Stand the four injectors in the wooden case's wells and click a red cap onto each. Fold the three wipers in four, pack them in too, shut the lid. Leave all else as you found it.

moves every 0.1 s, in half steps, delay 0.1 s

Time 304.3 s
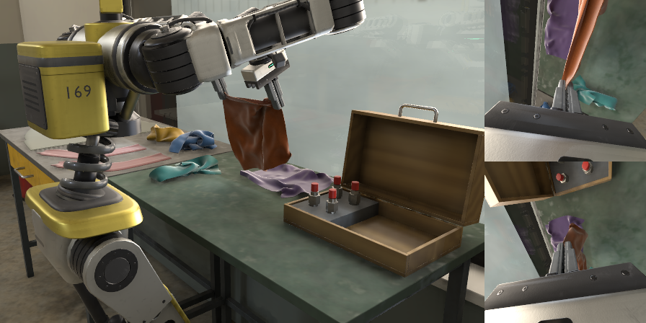C516 R521555539533591525428541444002e541497464 L485555585532591526428541444002e405508607

R472542477495500506500 L471542478495500506500
R471542476495500506500 L471542478496500504500
R471542476495500506500 L469542477497500506500e490510502
R471542476495500506500 L469542477496500507500e494506500
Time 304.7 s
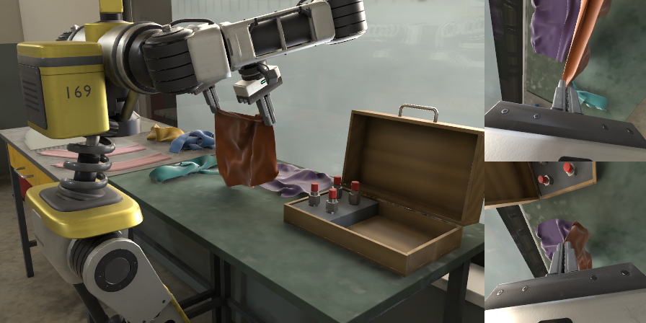C516 R515564534529593522427536442002e542501465 L478565580529593523427536443002e402512607

R471542476495500506500e502516507 L472540477495500506500
R472542477496500504500e502514507 L469540477495500506500
R472540477496500504500 L469542477496500507500
R471542476495500506500 L469542477496500507500
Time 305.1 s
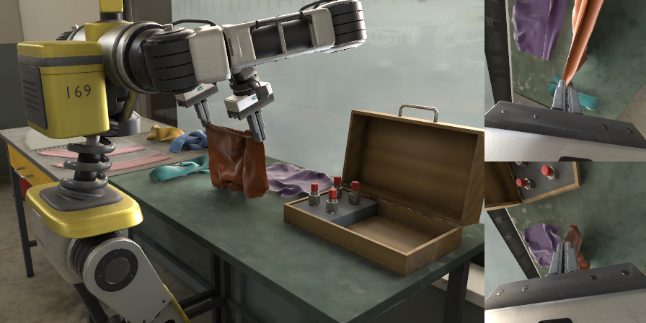C516 R508573529525595519425531441002e542505467 L472574575524595519425531441002e401514607

R471542476495500506500 L472540477495500506500
R469540474495500506500 L469540477495500506500
R469538474496498507500 L468542476496500507500
R469540474495498509500 L468540476495500509500
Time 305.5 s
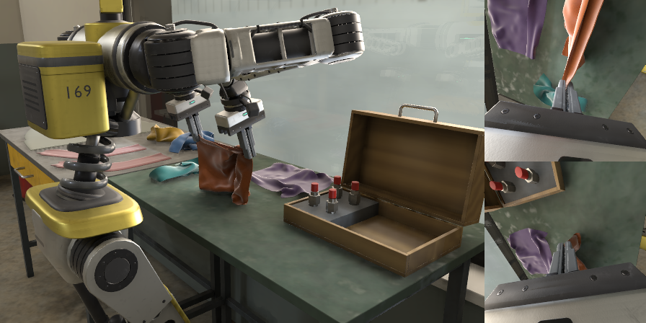C516 R501582524521597515424526440002e542511469 L465583570520597516424526440002e400519607

R469540474493500507500 L468538476495500509500
R469538474493500507500 L468538476493500507500
R469538474493500507500 L466540474493500507500
R468538473492500509500 L468538476495500509500
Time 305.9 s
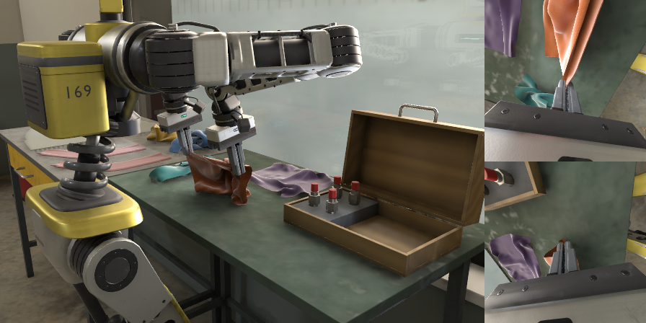C516 R495591518515598511423519439002e542518471 L458591564514598511423518439002e400523607

R468540473492500509500 L469538474495500509500
R469538474495500509500e497524506 L469538474493500507500
R468538473495500509500 L466538474493500507500
R468536473493500507500 L466538474495500509500
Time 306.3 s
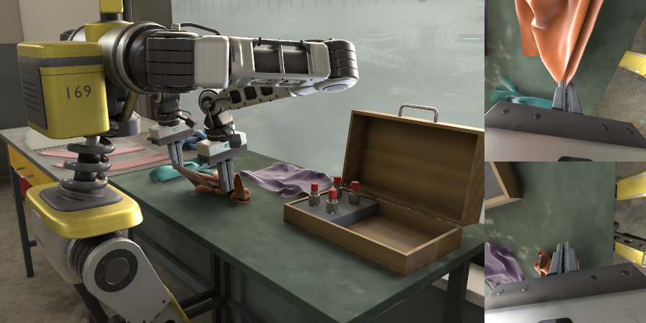C516 R487599512509599506422511439002e541524473 L451600559509599507422511439002e399528606

R468536473493500507500 L466536474495500509500
R468534473495500506500 L465534473493500507500e498516496
R466532472495500506500 L465532473495500506500e500514497
R469528474 L468526476497500506500
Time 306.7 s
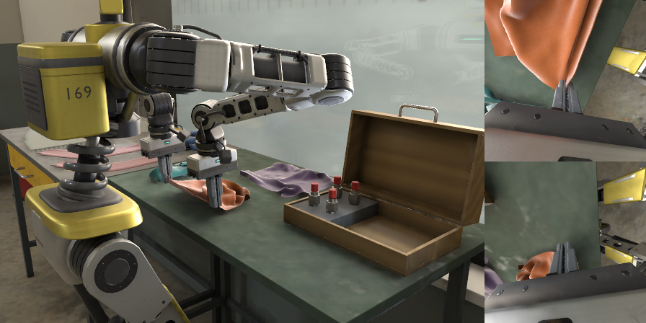C516 R480607507504600502421504438002e539531474 L444608553503600502422504438002e400532606

R475522477497500503500 L475522480
R482514484499500504500 L481516485497500503500
R487510488497500503500 L485510489
R494506492 L493506496
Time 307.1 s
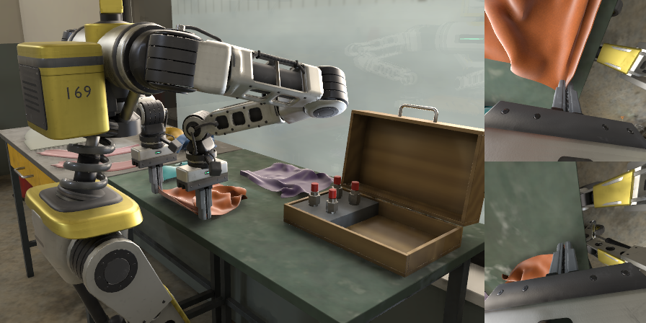C516 R475612502501600500421501438002e537535475 L439612549500600501421501438002e399535605

L496502499
hold
R500500500
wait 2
R500500500501500501520
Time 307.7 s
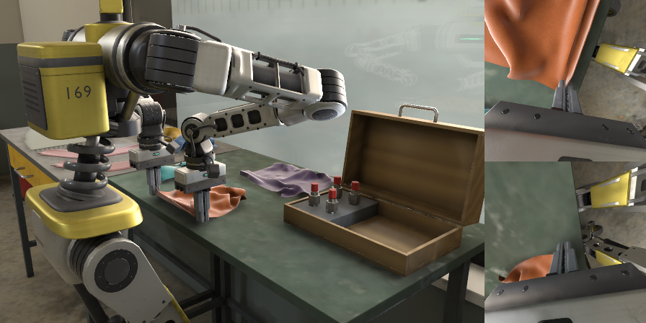C516 R474612502501600499421500438002e537536475 L438612548500600500421501438002e399536605

R500496500500500503526
R500480500
R501462501501500501506
R502452504
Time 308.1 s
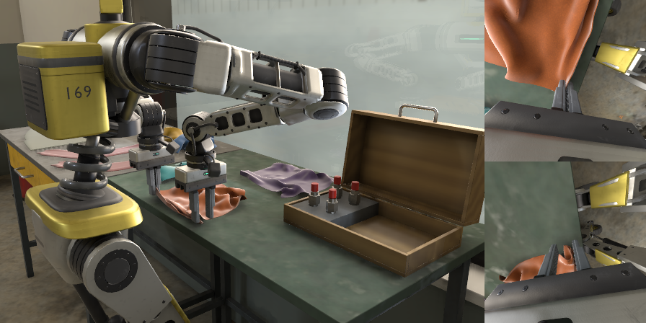C516 R474609502499600500421499438034e538533474 L438612548500600501421501438002e399536605

R503450511501500501503
R507454525503500503500
R513458536506500505500
R516460542506500505500
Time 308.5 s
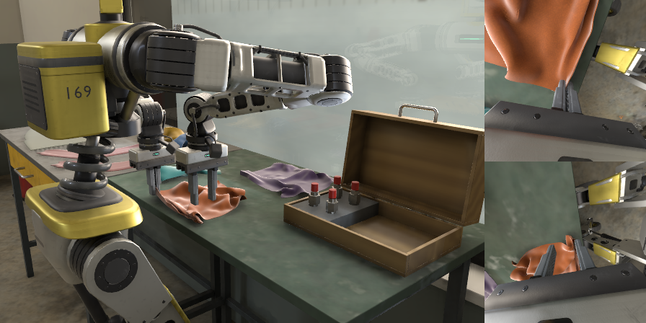C516 R476599506498600502421500438037e540526473 L438612548500600501421501438002e399536605

R514462543507500504505
R514462543507500504500e505472494
R514462541507500507500e505470491
R511468535506500505500e503480494
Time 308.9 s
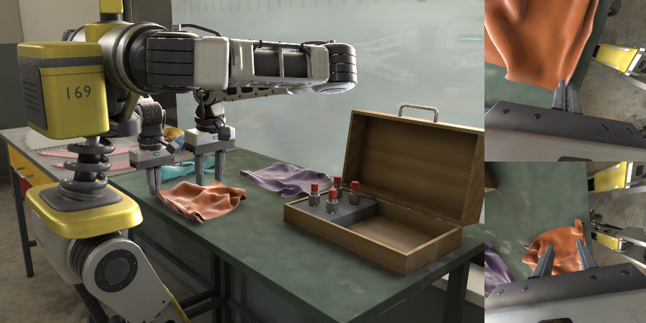C516 R479590515494600507421500438042e541520471 L438612548500600501421501438002e399536605

R508472529504500504503e503484497 L500500500499500501500
R508480524503500503500e501488499
R506486517503500503500
hold
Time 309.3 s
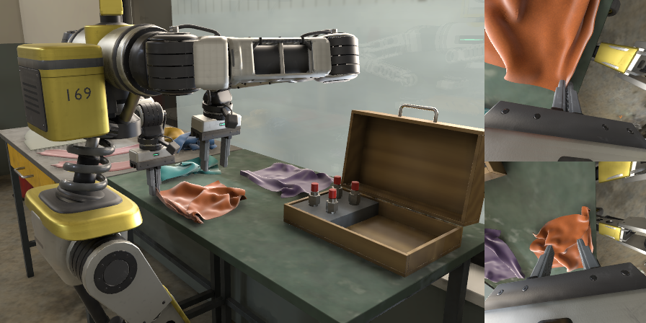C516 R481585521491599510421499438045e542518471 L438612548500600500421500438002e399536605

hold
hold
hold
R509508505499500499503 Le504492498
R517518513496500496500
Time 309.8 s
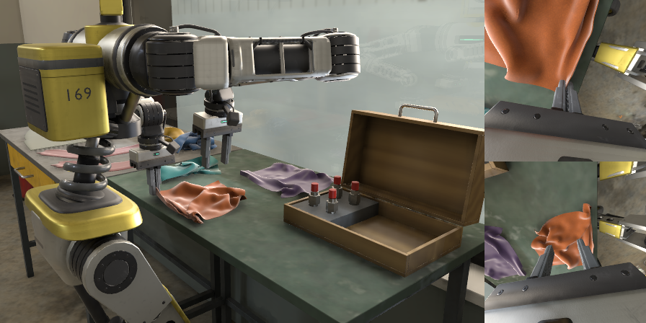C516 R481584521491599511421499438045e542517471 L438612548500600500421500438002e399535605

R526530519494500495495
R533538523493500493493
R541542530493500493500
R545546531491500492500
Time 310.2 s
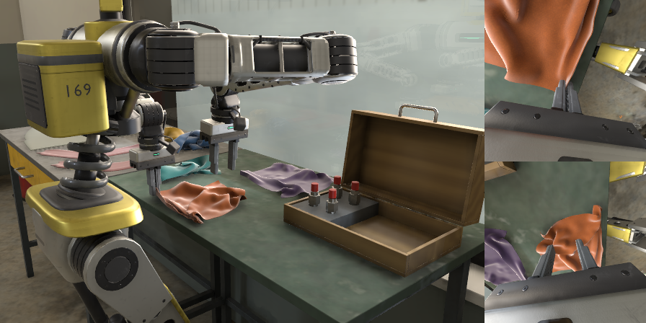C516 R488591526495600506421500438041e540520474 L438612548500600500421500438002e400535605

R544550529491500492500
R538552527493500493500
R525552520
R513546512500500497503
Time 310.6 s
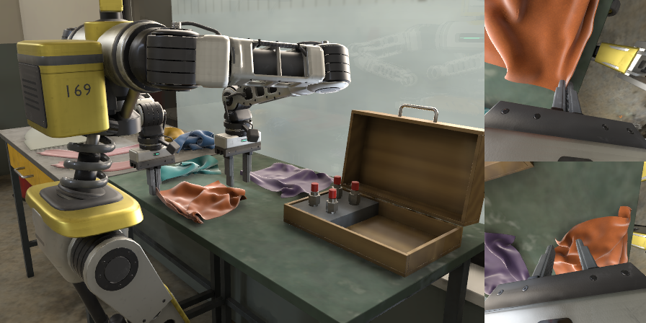C516 R497602532500600500421500438041e538526478 L438612548500600500421500438002e400535605

R506538505501500499500
R503526503500500500496
R501514501
hold
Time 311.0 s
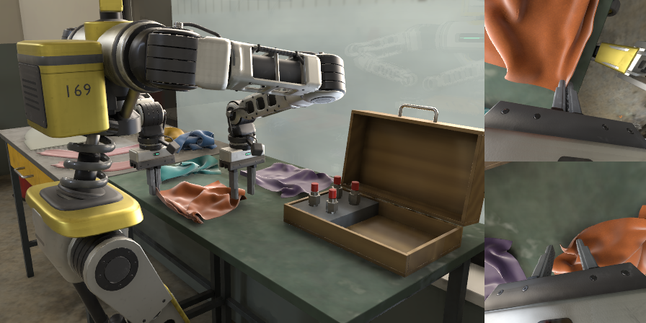C516 R498610533500600499421500438040e537529479 L438612548500600500421500438002e400535605

hold
hold
R500508500
R500516503500500500503
R499520504500500500503
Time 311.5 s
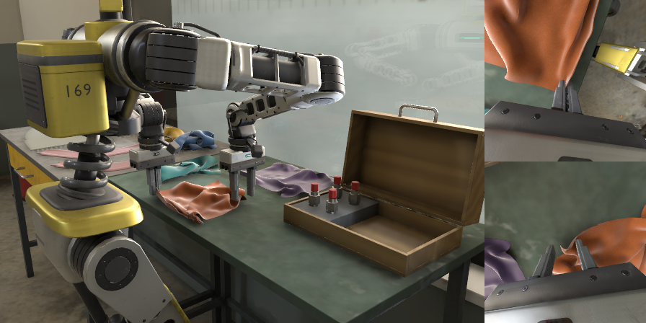C516 R498611533500600499421500438040e537530479 L438612548500600500421500438002e400535605

R497518503501500501503
R499510501501500501495
hold
hold
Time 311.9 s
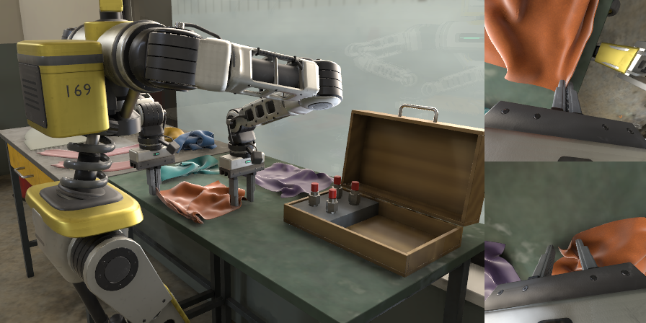C516 R498614534500600500421500438038e536532479 L438612548500600500421500438002e400535605

R500500500
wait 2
R500502500
R500504500
R500504500500500500493
hold
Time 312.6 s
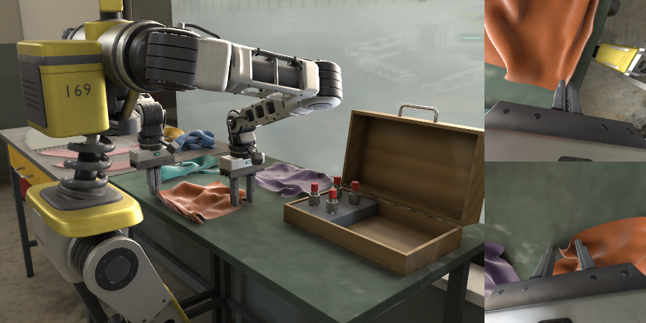C516 R498615534500600500421500438031e536532479 L438612548500600500421500438002e400535605

hold
R500502500
R500504500500500500490
R500504500500500500490
R500506500499500499503
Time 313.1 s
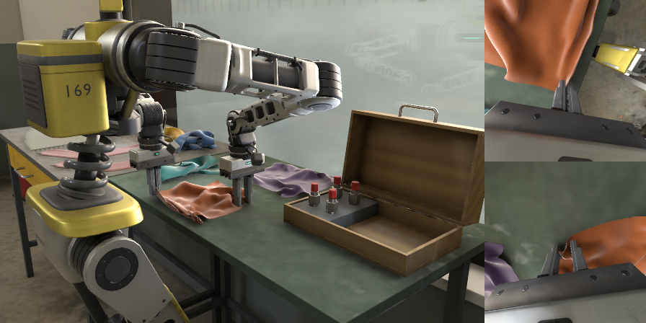C516 R498615534500600500421500438021e536532479 L438612548500600500421500438002e400535605

hold
R499506499500500500491
hold
R501504499
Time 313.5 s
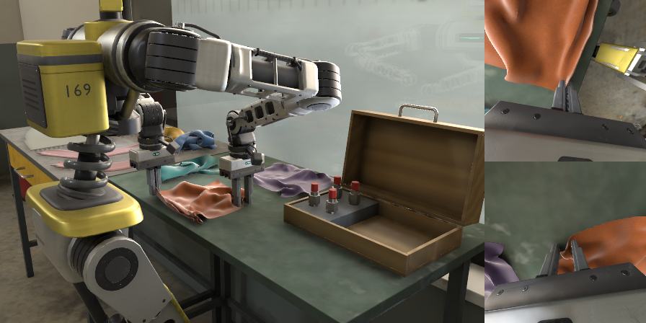C516 R498615534500600500421500438015e536532480 L438612548500600500421500438002e400535605

hold
R501504499501500499495
hold
R501506499
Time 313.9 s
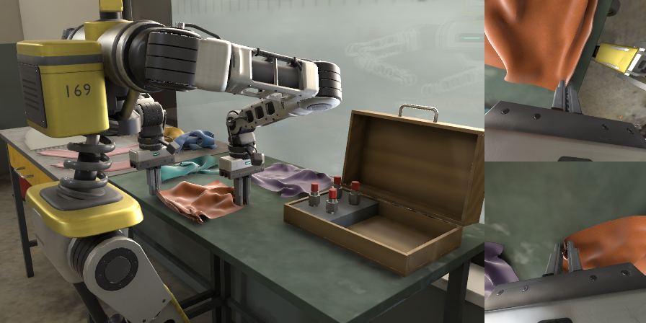C516 R498615534500600500421500438011e536532479 L438612548500600500421500438002e400535605

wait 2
R501504499
R501504499499500499495
R501506499499500499495
hold
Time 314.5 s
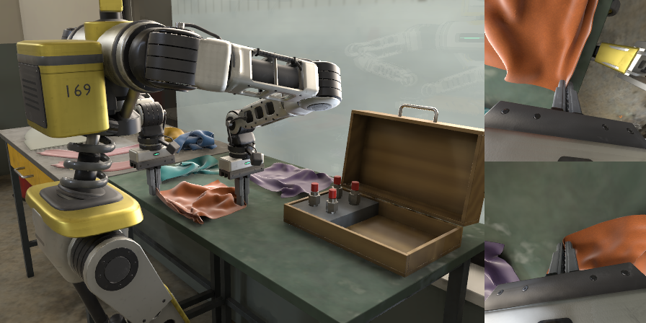C516 R498615534501600500421501438004e536532480 L438612548500600500421500438002e400535605

R501504499
hold
hold
R501506499
hold
R501504499
hold
hold
hold
hold
hold
hold
R501506499
hold
R501504499
hold
hold
hold
hold
hold
hold
hold
hold
R501506499
hold
R501504499
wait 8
R501506499
hold
R501504499
hold
hold
hold
hold
R501506499
hold
hold
R501504499
hold
hold
hold
hold
hold
R501506499
hold
hold
R500500500
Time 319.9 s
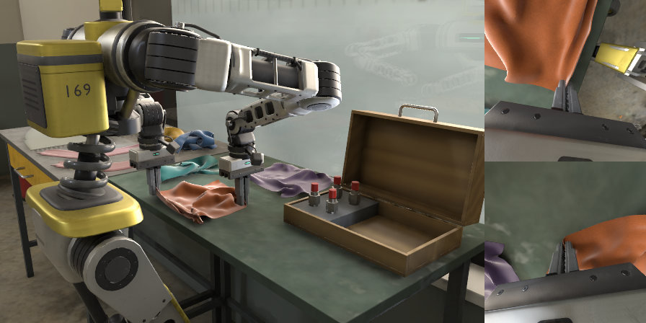C516 R498615534501600500421501438004e536532480 L438612548500600500421500438002e400535605

hold
hold
hold
R500502500500500500504
hold
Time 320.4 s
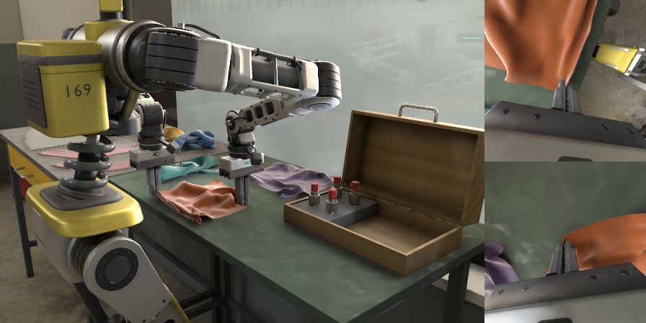C516 R498615534501600500421501438004e536532480 L438612548500600500421500438002e400535605

R500500500500500500495
hold
hold
hold
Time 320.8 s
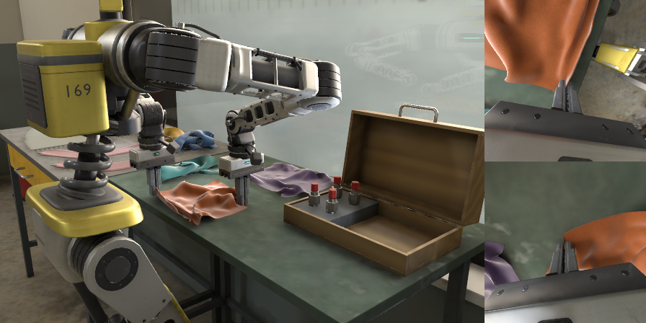C516 R498615534501600500421501438002e536532480 L438612548500600500421500438002e399535605

hold
hold
R503498500
R506496500
R506490500
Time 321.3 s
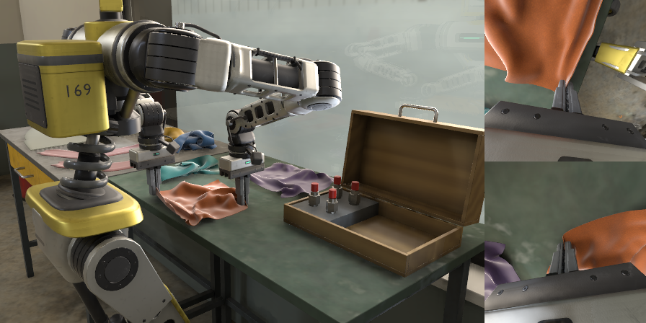C516 R498614534501600500421501438002e536532480 L438612548500600500421500438002e400535605

R508484500
R513480501
R517482502
R521488503
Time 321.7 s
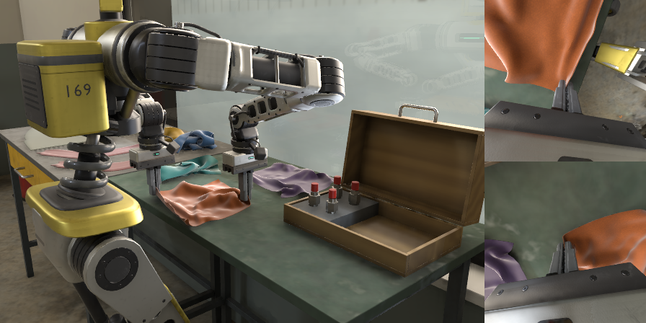C516 R501611534501600500421501438002e537529478 L438612548500600500421500438002e400535605

R527494503
R528496502500500503500
R527498503
R524498503
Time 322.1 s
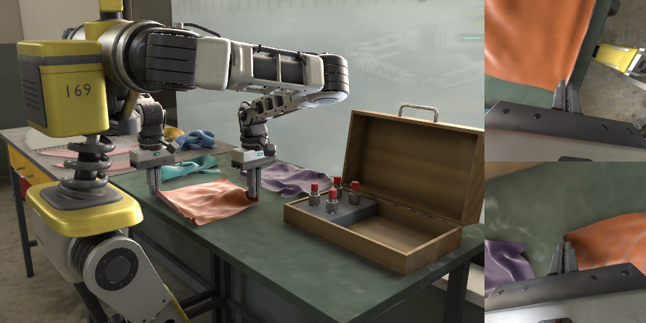C516 R507610535499600500421500438002e539528475 L438612548500600500421500438002e400535605

R520498502
R514498502
R510498501
R506500500
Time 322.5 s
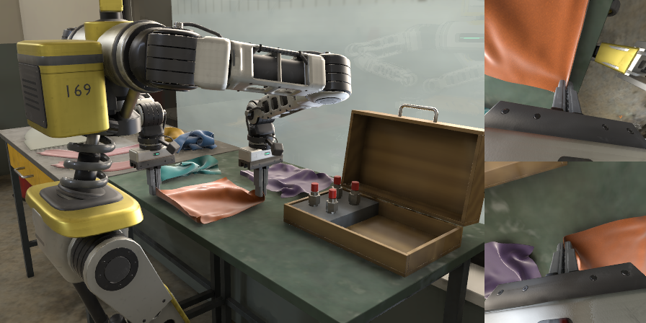C516 R510609535499600500421500438002e539528474 L438612548500600500421500438002e400535605

hold
hold
hold
R504502501
R509502503
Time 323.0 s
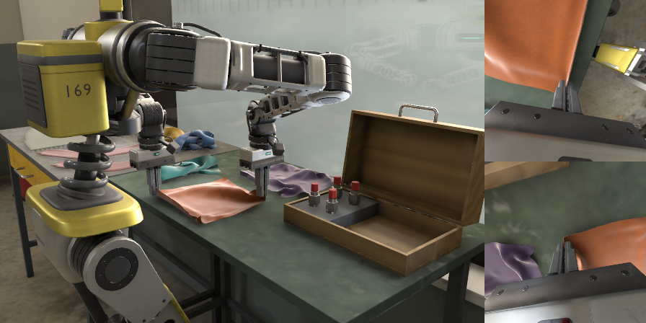C516 R511609535500600500421500438002e539528474 L438612548500600500421500438002e400535605

R513504504
R517506505
R521508506
R524508506
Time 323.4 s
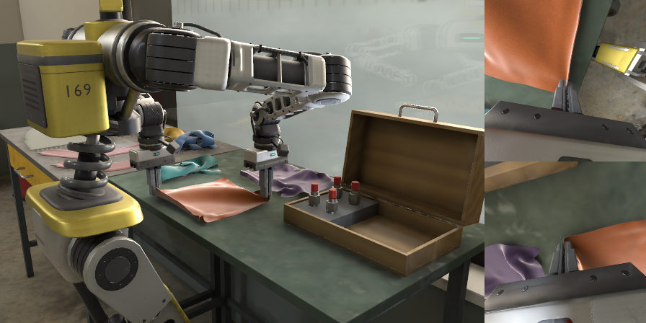C516 R514611536499600500421499438002e539529474 L438612548500600500421500438002e400535605

R526508505
R523508505 L500500500
R520508505
R517506505
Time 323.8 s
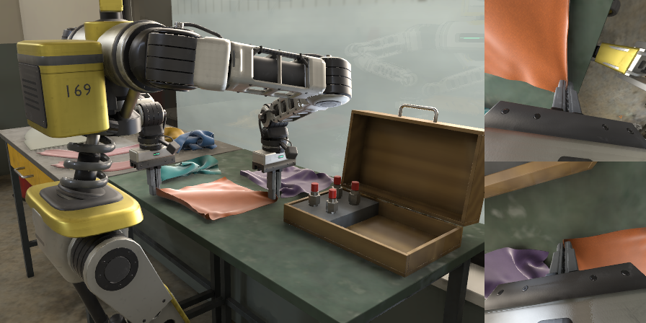C516 R519612537499600500421499438002e539530474 L438612548500600500421500438002e400535605

R514504502
R510502501
R507502501
hold
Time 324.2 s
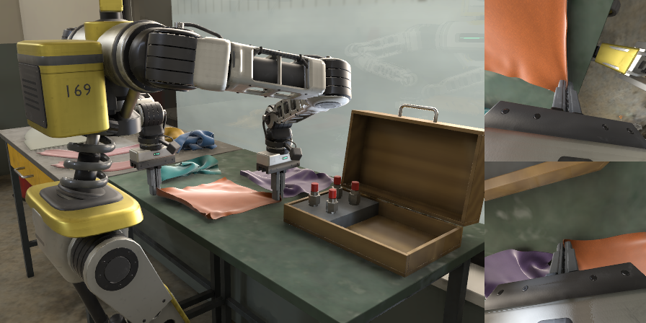C516 R521613538499600500421499438002e539530474 L438612548500600500421500438002e400535605

hold
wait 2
R503498500500500497514
hold
R501500501
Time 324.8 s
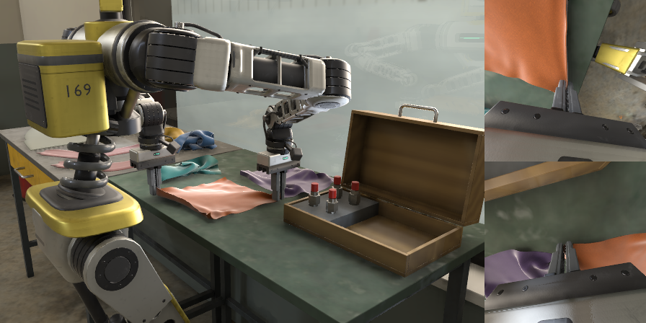C516 R522613538500600500421500438016e539530474 L438612548500600500421500438002e400535605

R504500501
R511500502
R519500506
R524498509
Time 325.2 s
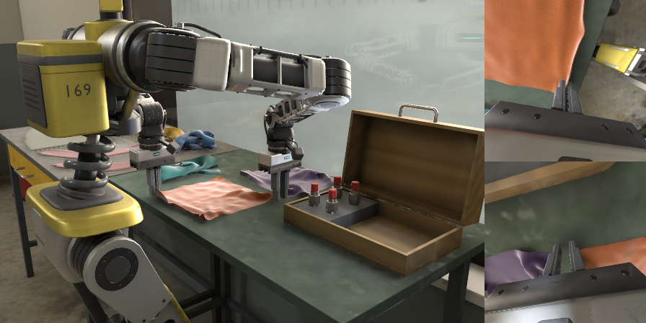C516 R524613538500600500421500438016e539530474 L438612548500600500421500438002e400535605

R524494509500502500505
R520486508
R514476505
R507470501
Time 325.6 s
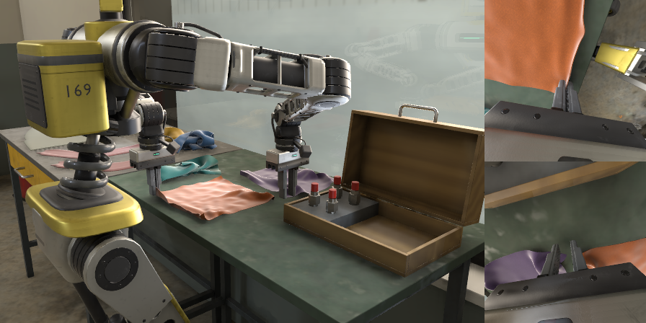C516 R528611540500600500421500439021e539529474 L438612548500600500421500438002e400535605

R494466497500500500505
R484458494
R474454490500498500503
R454464479
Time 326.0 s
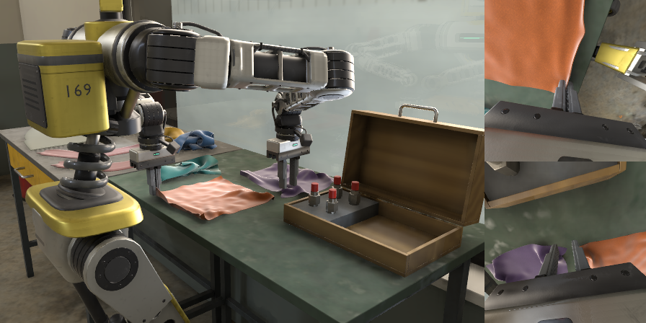C516 R527602539500600500421500439029e541524472 L438612548500600500421500438002e400535605

R434478469500500500504
R425488463e501486499
R424492462499500499503
R421492462
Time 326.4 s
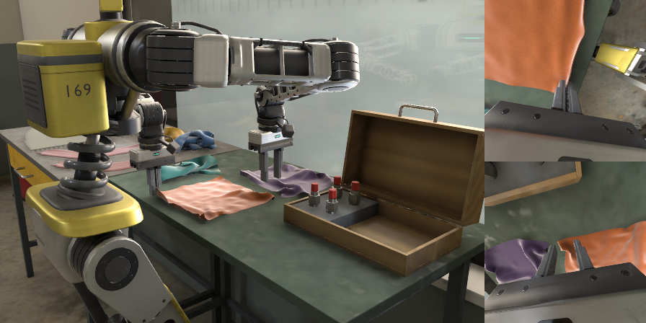C516 R512598532501600500421501439036e542521471 L438612548500600500421500438002e400535605

R421492462499500501503
R424496462
R425500460
R428508455
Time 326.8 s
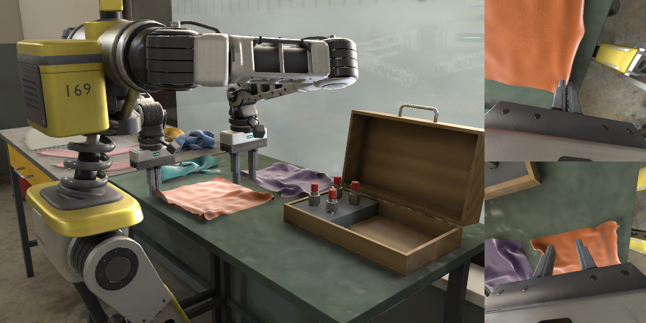C516 R493596523501600500421501439039e541521473 L438612548500600500421500438002e400535605

R432516453
R443520458
R455520466500500500505
R465516473e493514513
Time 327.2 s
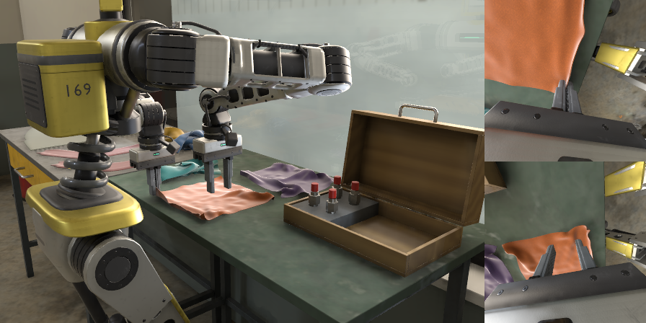C516 R480600514501600500421501439045e538526477 L438612548500600500421500438002e400535605

R475510480500500500497e496506510
R488506489
hold
R500500500
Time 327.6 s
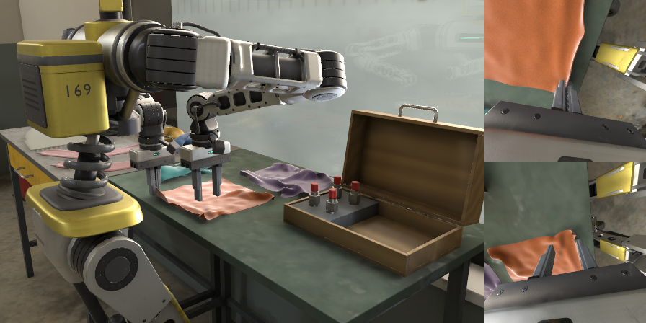C516 R477602511501600500421501439042e537527478 L438612548500600500421500438002e400535605

hold
hold
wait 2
R496508499500498500503
R493520496501496501492
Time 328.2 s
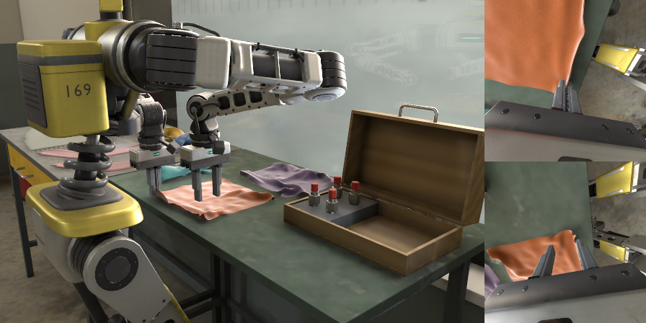C516 R476603511501600500422501438044e537528479 L438612548500600500421500438002e400535605

R488530492500492503500
R488536492499492501489
R490538493500494500500
R493536496500496500500
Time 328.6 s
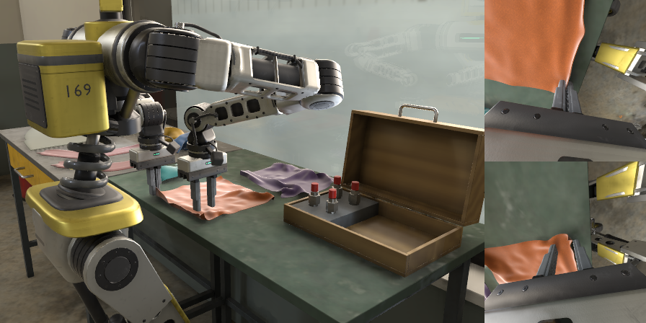C516 R474610510500600500425500434032e536533479 L438612548500600500421500438002e400535605

R497528497
R499520499
R500510500
hold
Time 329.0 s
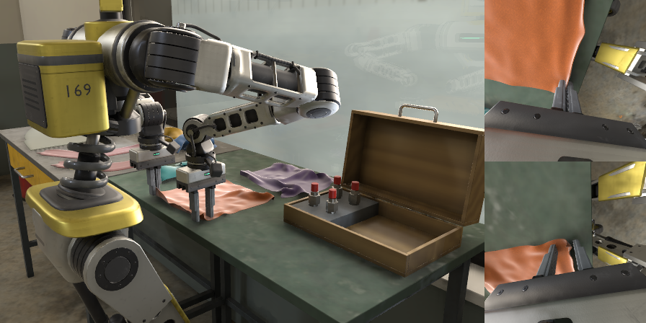C516 R474614510500600500425500434032e535536480 L438612548500600500421500438002e400535605

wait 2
R500500500
R500504500
R501504501500498500493
R503502503
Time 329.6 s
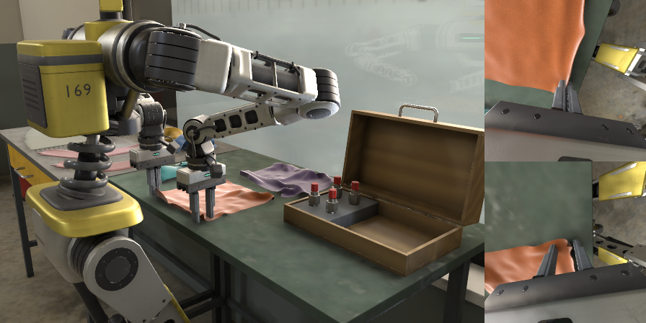C516 R474615510500600500426500433025e535536479 L438612548500600500421500438002e400535605

R504500504500500500494
R506502505
R507504507500500500491
R507506507500500500491
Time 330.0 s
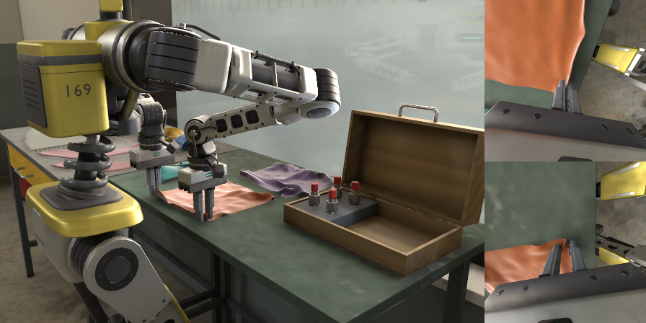C516 R475615511500600500426500433009e535535479 L438612548500600500421500438002e400535605

hold
R504506501
R504506501500500500495
R506504503500500500495
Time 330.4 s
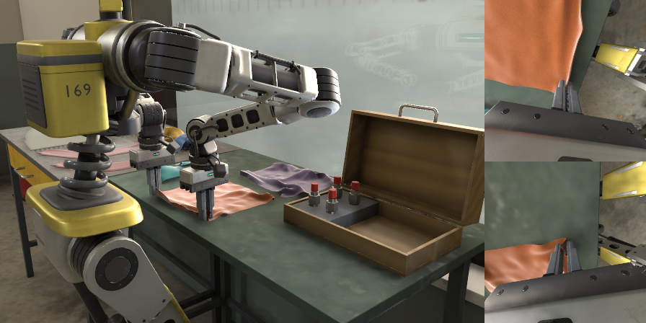C516 R476615511500600500426500433002e535535479 L438612548500600500421500438002e400535605

R506504503
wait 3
R500500500
hold
hold
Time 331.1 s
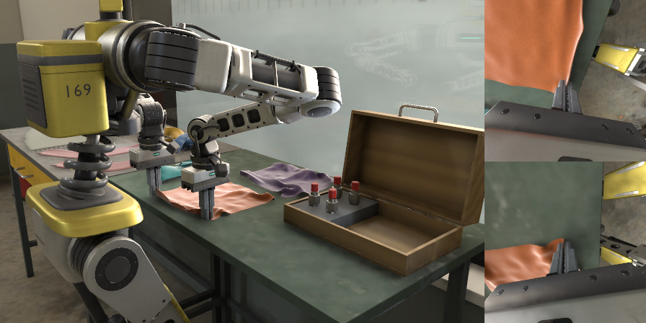C516 R476615512500600500426500433002e535535479 L438612548500600500421500438002e400535605

hold
R500500500500500500505
hold
R500500500500500500495
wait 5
R500498500499500501500 L500494500499500501500
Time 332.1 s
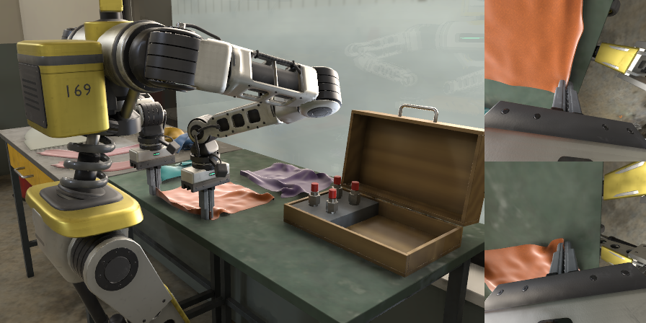C516 R476615512500600500426500433002e535535479 L438612548500600500421500438002e400535605

R501494501496500504500 L500488500496500504500
R503486503495502506500 L501484501495500506500
R504480501495502509500 L503478503495500509500
R504474501493500510500 L504474504493500510500
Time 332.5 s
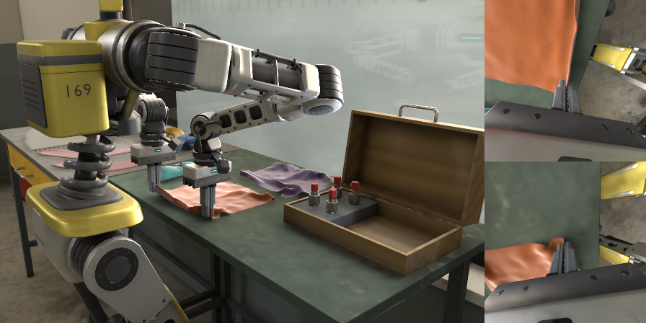C516 R477612512495600497425494434002e537533477 L438609548495600497422494438002e400532605

R506472505490500510500 L509472505492500509500
R509472508492500509500 L510472507492500509500
R509472508492500509500 L512472508492500509500
R512472508492500509500 L513474509492500509500
